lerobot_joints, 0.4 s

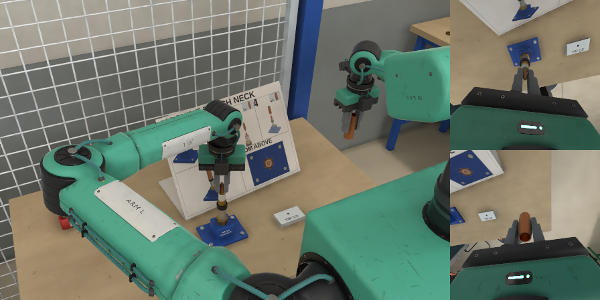R joints 80 55 -75 99 -95 98 -137, 601 -332 236, -1 -1 -100, 0 -100 1, 26. L joints 92 27 -100 97 -90 80 -135, 585 72 179, 1 0 -100, -43 -90 0, 11. Torso joints 729. Base. Camera -156 415 938, 71 -34 -62, -43 -90 0
{"right_j1.pos": 79.7, "right_j2.pos": 54.7, "right_j3.pos": -74.7, "right_j4.pos": 98.7, "right_j5.pos": -95.1, "right_j6.pos": 97.9, "right_j7.pos": -136.9, "right_grip.pos": 24, "left_j1.pos": 92.1, "left_j2.pos": 26.5, "left_j3.pos": -100.0, "left_j4.pos": 97.0, "left_j5.pos": -89.7, "left_j6.pos": 80.3, "left_j7.pos": -135.4, "left_grip.pos": 10, "t1.pos": 728.7, "forward.pos": 0.0, "left.pos": 0.0, "turn_left.pos": 0.0}

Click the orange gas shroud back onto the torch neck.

{"right_j1.pos": 80.2, "right_j2.pos": 47.5, "right_j3.pos": -74.8, "right_j4.pos": 100.6, "right_j5.pos": -95.3, "right_j6.pos": 99.2, "right_j7.pos": -128.2, "right_grip.pos": 1, "left_j1.pos": 94.3, "left_j2.pos": 27.8, "left_j3.pos": -98.6, "left_j4.pos": 98.7, "left_j5.pos": -87.7, "left_j6.pos": 82.5, "left_j7.pos": -135.2, "left_grip.pos": 27, "t1.pos": 728.7, "forward.pos": 0.0, "left.pos": -0.1, "turn_left.pos": 0.0}
